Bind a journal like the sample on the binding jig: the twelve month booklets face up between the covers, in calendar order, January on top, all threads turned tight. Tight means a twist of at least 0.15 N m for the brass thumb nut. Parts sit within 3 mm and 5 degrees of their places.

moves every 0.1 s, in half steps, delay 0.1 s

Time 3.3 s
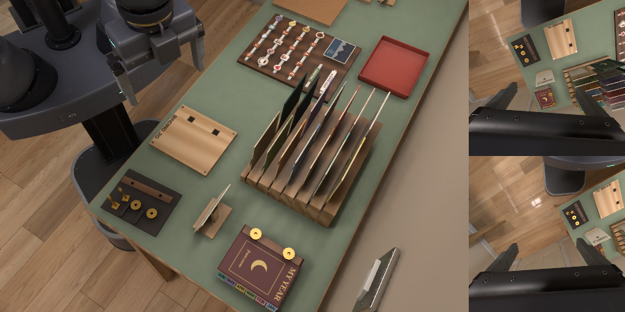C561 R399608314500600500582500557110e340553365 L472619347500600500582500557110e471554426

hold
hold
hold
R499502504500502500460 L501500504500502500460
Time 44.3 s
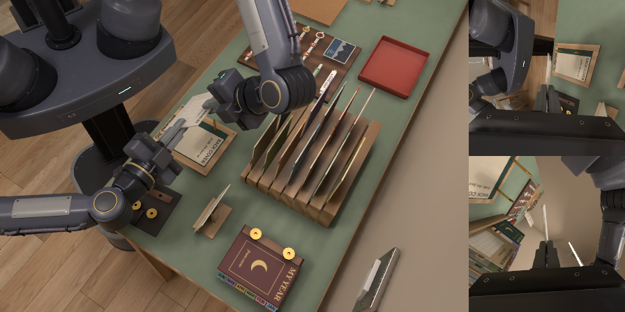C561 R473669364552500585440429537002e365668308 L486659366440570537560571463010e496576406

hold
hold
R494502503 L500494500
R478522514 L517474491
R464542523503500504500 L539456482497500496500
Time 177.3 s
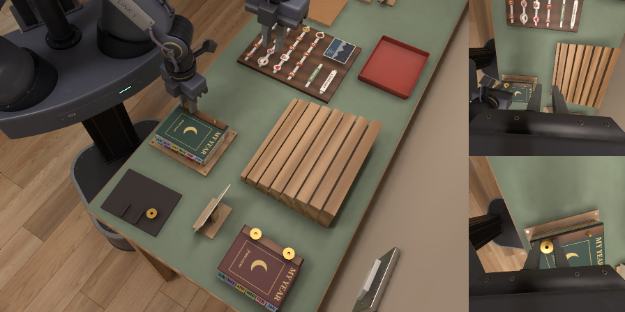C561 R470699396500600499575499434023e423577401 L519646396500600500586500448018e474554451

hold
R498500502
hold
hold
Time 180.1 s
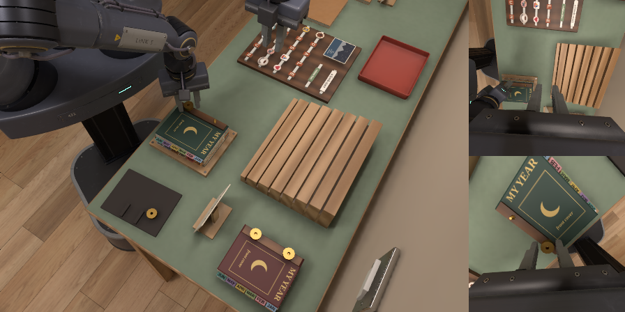C561 R470699396500600500406500465033e427590353 L519646396500600500586500448018e474554451

R498500500500384500500e500532467
R498500500500386500500
R496498501500388500500
R496498501500386500500
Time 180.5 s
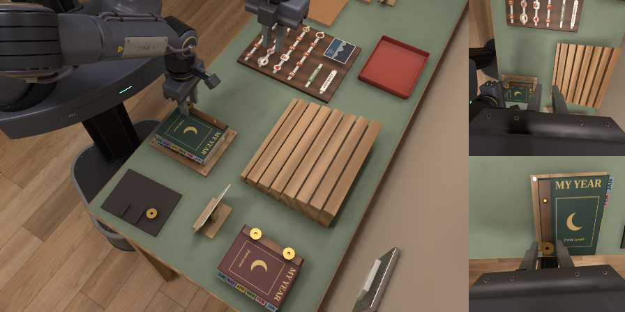C561 R470699396500600500462500408033e428597347 L519646396500600500586500448018e474554451

R496500501500392500500
R498500500500430500500
hold
R498498500
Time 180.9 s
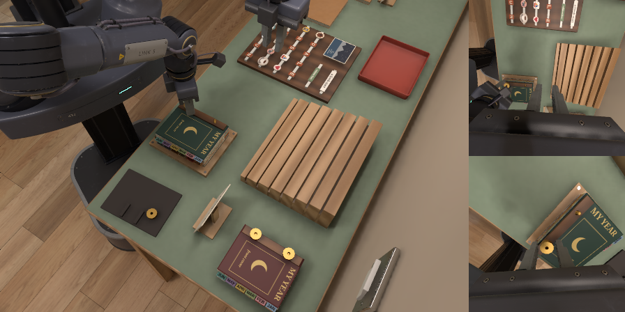C561 R470699396500600500530500405033e428601343 L519646396500600500586500448018e474554451

R498498500500500498468
hold
hold
hold
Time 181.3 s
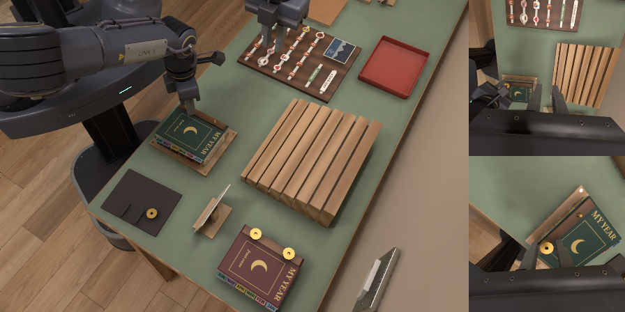C561 R470699396501600500533499405033e427600343 L519646396500600500586500448018e474554451

hold
hold
R498498500500508500500e501506496
R498498500500546500500
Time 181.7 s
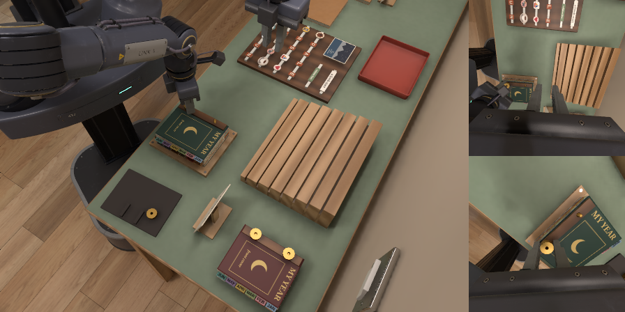C561 R470699396501600500532499405024e427600343 L519646396500600500586500448018e474554451

R498498500502588500500
R496498501502610500500
R496498503500612500500
R496498503500612500500
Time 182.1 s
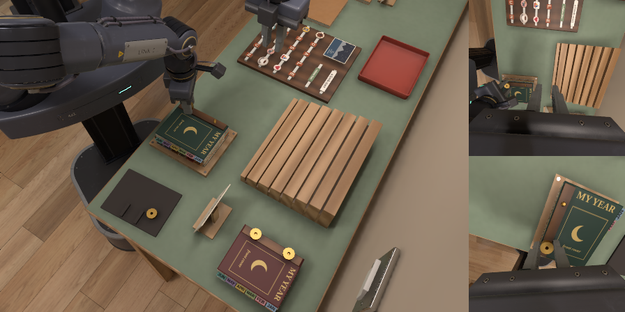C561 R470699396500600500480500402024e427598345 L519646396500600500586500448018e474554451

R498498502500616500500e501478524
R498498502502614498500
R498498502502612498500
R498498502502616498500
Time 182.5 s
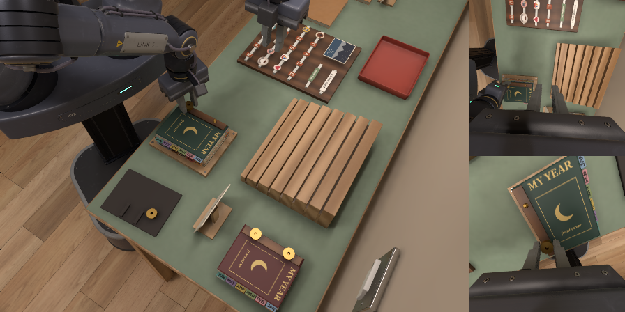C561 R470699396500600499415500447024e427592351 L519646396500600500586500448018e474554451

R498498502502614500500
R498498502502616498500
R498498500500614498500
R500498500500616498500
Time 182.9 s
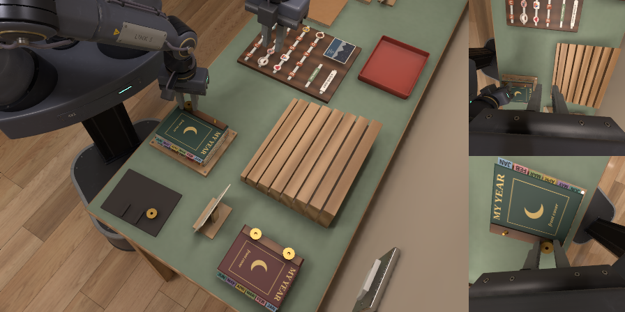C561 R470699396500600500403500526024e427587358 L519646396500600500586500448018e474554451

R500498500500614500500
R500498500502616500500
R498498500502612498500
R498498500500612498500
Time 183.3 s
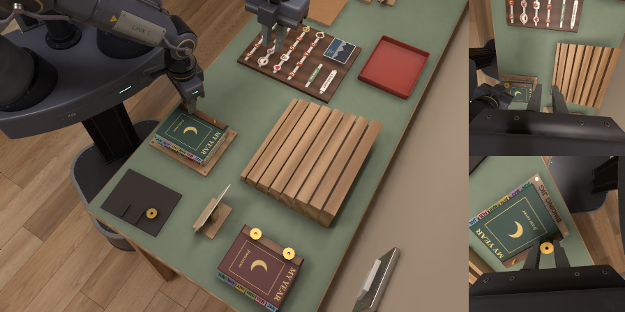C561 R470699396500600500454500589024e427582367 L519646396500600500586500448018e474554451

R498498500500616500500e498486543
R498498500500614500500
R498498500500614500500
R498498500500614498500
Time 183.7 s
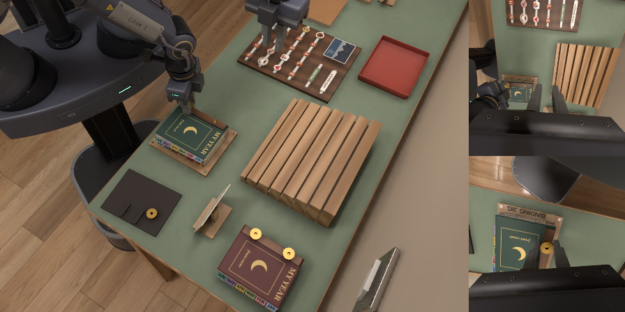C561 R470699396500600500534500594024e426578376 L519646396500600500586500448018e474554451

R498498502502614498500
R498498502502612498500
R498500502502614500500
R498498500500616500500
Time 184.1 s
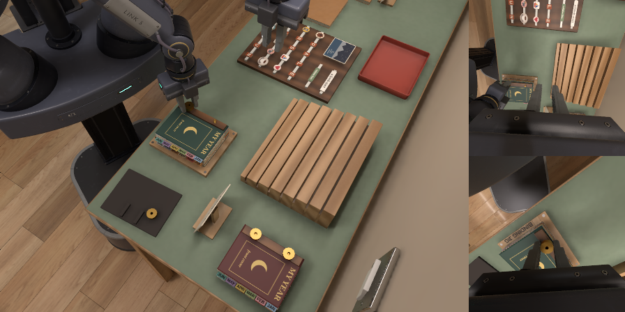C561 R470699396500600500591500541023e425577387 L519646396500600500586500448018e474554451

R498498500500616498500
R498498500500612498500
R498498500500606498500e495504538
R498500500500568498500
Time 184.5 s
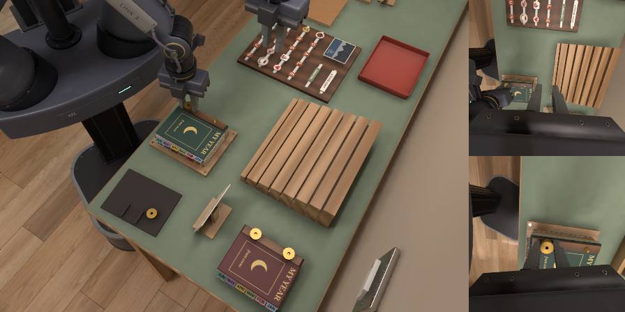C561 R470699396500600500592500460023e424577397 L519646396500600500586500448018e475554451

R498498500500526498500
hold
hold
R498498500500500500510
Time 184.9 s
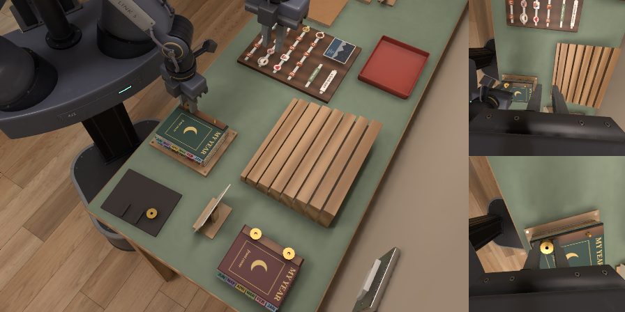C561 R470699396500600499575499434023e423577400 L519646396500600500586500448018e474554451

hold
hold
hold
hold
